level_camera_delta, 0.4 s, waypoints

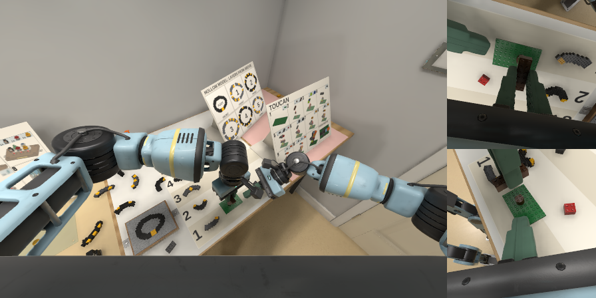R 87 543 264, -76 61 -22, -27 0 96, 0. L 23 514 244, -1 100 0, -80 -1 -60, 14. Base. Head 0 48. Camera 588, 0 74 67, 100 0 0

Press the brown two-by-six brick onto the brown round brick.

R499501500500500500500 L500514500500501499486 B500500500 E503500
